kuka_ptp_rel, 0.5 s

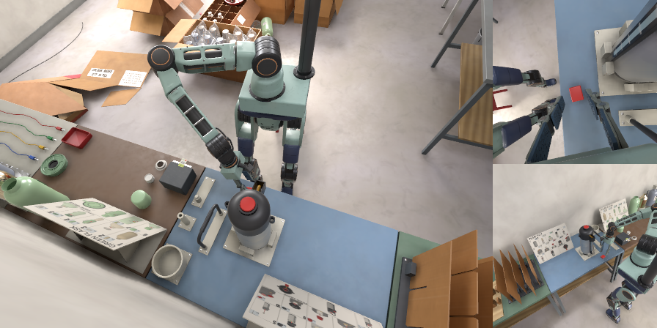R joints 75 82 68 129 94 -56 -43, 367 -24 88, -1 26 -97, 100 3 -1, 51. Torso joints 443. Base. Camera 809 174 1071, -47 -20 -86, -24 97 -9

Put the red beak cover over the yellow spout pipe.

PTP_REL {A1 -2.63, A2 4.63, A3 -5.83, A4 -2.60, A5 -7.14, A6 2.56, A7 2.45}
SET_torso({t1 0.9})
